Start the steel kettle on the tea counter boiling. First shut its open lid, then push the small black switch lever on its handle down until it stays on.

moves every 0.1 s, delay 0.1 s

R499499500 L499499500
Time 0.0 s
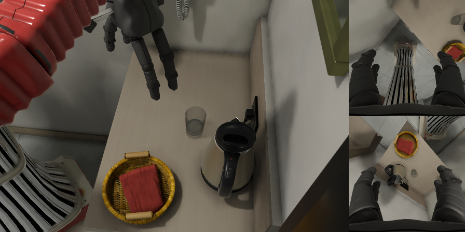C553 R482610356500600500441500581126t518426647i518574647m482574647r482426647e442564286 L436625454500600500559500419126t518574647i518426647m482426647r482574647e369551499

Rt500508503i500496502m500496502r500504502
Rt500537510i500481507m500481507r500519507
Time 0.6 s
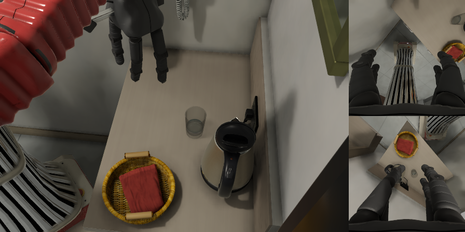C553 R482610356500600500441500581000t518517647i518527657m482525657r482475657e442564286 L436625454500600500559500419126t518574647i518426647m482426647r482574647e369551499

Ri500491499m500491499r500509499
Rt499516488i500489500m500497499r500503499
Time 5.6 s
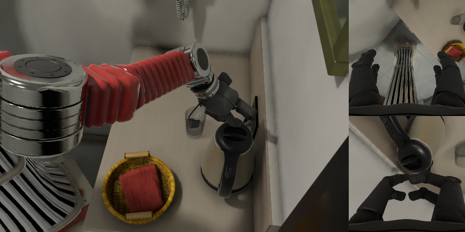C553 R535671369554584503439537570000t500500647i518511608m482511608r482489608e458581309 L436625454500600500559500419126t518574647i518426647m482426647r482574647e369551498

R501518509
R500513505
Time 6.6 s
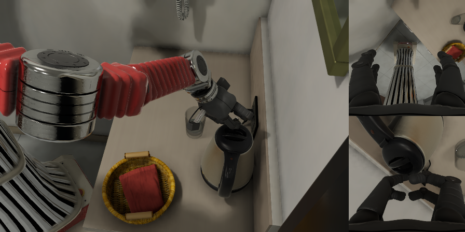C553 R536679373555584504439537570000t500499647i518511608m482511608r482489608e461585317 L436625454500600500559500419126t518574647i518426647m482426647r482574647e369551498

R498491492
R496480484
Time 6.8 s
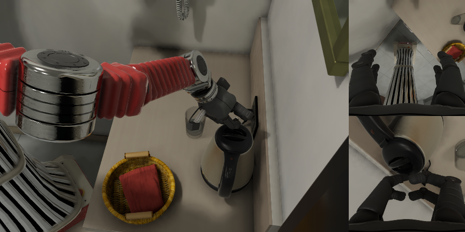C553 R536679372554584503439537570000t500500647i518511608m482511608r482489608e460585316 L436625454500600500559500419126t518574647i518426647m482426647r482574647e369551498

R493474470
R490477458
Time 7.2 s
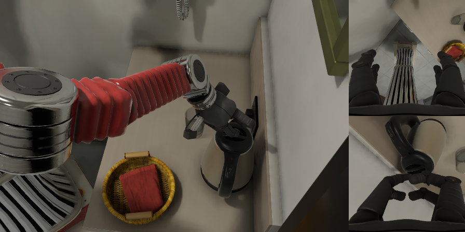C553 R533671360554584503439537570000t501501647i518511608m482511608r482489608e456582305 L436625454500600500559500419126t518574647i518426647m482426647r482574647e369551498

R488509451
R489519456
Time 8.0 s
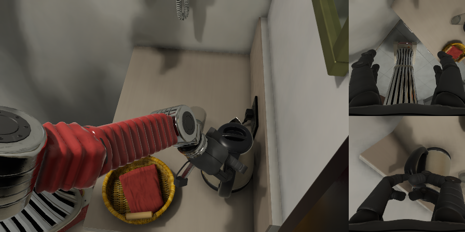C553 R528683339554584503439537570000t501500647i518511608m482511608r482489608e448584292 L436625454500600500559500419126t518574647i518426647m482426647r482574647e369551498

R500503500
Rt500501500
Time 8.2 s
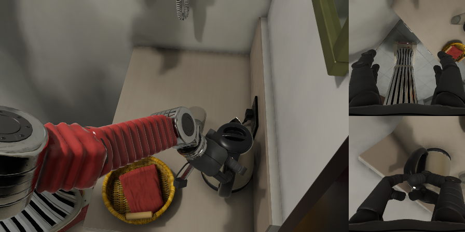C553 R528683339555584503439537570000t500499647i518511608m482511608r482489608e448584292 L436625454500600500559500419126t518574647i518426647m482426647r482574647e369551498

hold
hold
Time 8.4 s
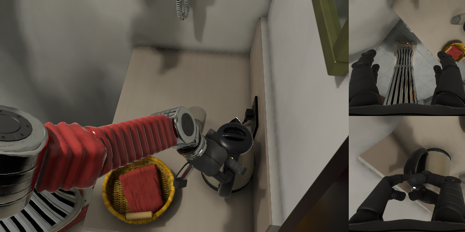C553 R528683339555584503439537570000t500499647i518511608m482511608r482489608e448584292 L436625454500600500559500419126t518574647i518426647m482426647r482574647e369551498

R499491501t501502500
R498479501
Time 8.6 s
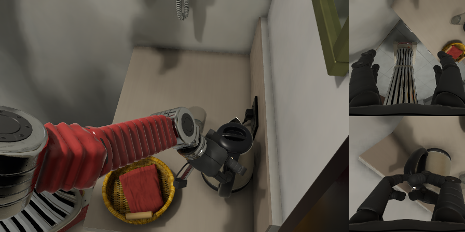C553 R528682339554584503439537570000t500500647i518511608m482511608r482489608e448584292 L436625454500600500559500419126t518574647i518426647m482426647r482574647e369551498

R496464500t500501500
R492456500t500499500
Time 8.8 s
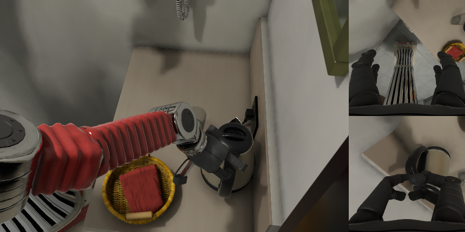C553 R527676339554584503439537570000t501501647i518511608m482511608r482489608e445582289 L436625454500600500559500419126t518574647i518426647m482426647r482574647e369551498

R488453500
R486455500
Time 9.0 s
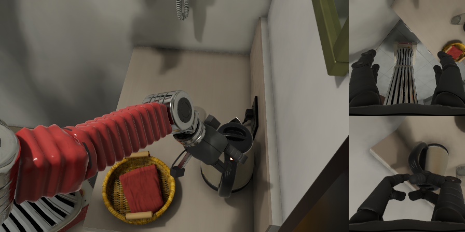C553 R526668340554584503439537570000t500500647i518511608m482511608r482489608e443582286 L436625454500600500559500419126t518574647i518426647m482426647r482574647e369551498

R485462500
R487470500
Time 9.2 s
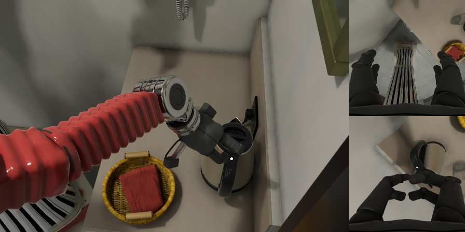C553 R522658340554584503439537570000t500500647i518511608m482511608r482489608e438581281 L436625454500600500559500419126t518574647i518426647m482426647r482574647e369551498

R492482500
hold
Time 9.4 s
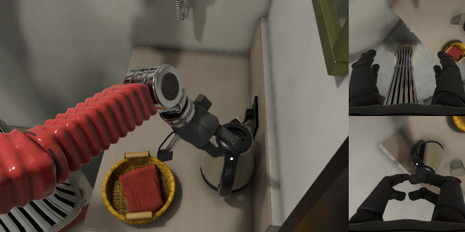C553 R520654340554584503439537570000t500500647i518511608m482511608r482489608e436581279 L436625454500600500559500419126t518574647i518426647m482426647r482574647e369551498

hold
R500499500
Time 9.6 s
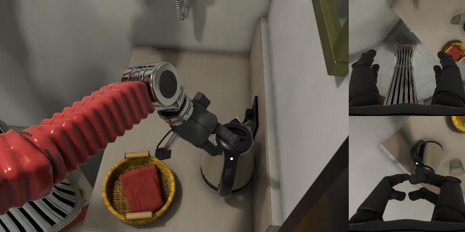C553 R520654340554584503439537570000t500500647i518511608m482511608r482489608e436581279 L436625454500600500559500419126t518574647i518426647m482426647r482574647e369551498

hold
hold
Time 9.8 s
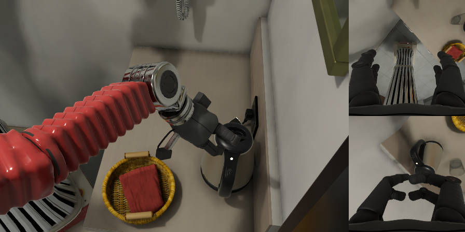C553 R520654340554584503439537570000t500500647i518511608m482511608r482489608e436581279 L436625454500600500559500419126t518574647i518426647m482426647r482574647e369551498

hold
hold
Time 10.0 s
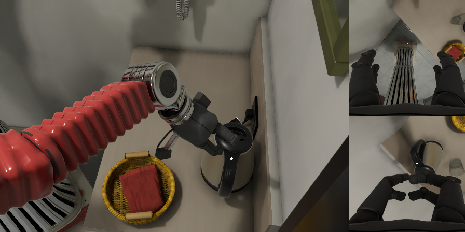C553 R520654340554584503439537570000t500500647i518511608m482511608r482489608e436580279 L436625454500600500559500419126t518574647i518426647m482426647r482574647e369551498

hold
hold
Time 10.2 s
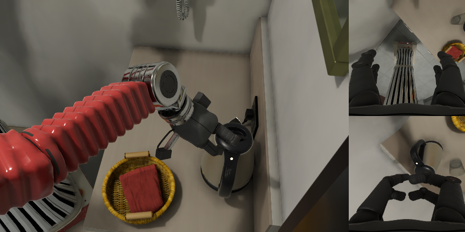C553 R520654340554584503439537570000t500500647i518511608m482511608r482489608e436580279 L436625454500600500559500419126t518574647i518426647m482426647r482574647e369551498

hold
hold
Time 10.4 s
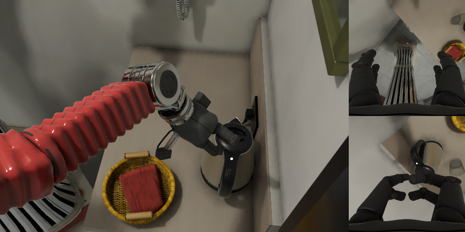C553 R520654340554584503439537570000t500500647i518511608m482511608r482489608e436580279 L436625454500600500559500419126t518574647i518426647m482426647r482574647e369551498

hold
hold
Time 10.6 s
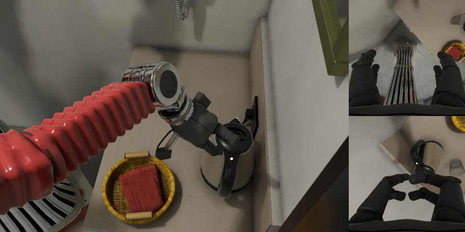C553 R520654340554584503439537570000t500500647i518511608m482511608r482489608e436580279 L436625454500600500559500419126t518574647i518426647m482426647r482574647e369551498

hold
hold
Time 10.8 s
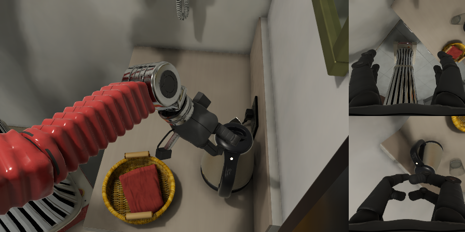C553 R520654340554584503439537570000t500500647i518511608m482511608r482489608e436580279 L436625454500600500559500419126t518574647i518426647m482426647r482574647e369551498

hold
hold
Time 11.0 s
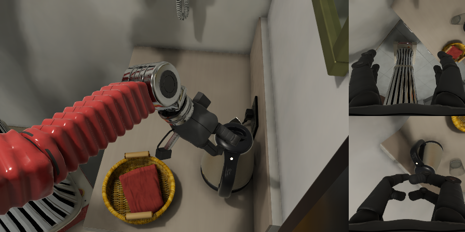C553 R520654340554584503439537570000t500500647i518511608m482511608r482489608e436580279 L436625454500600500559500419126t518574647i518426647m482426647r482574647e369551498

done
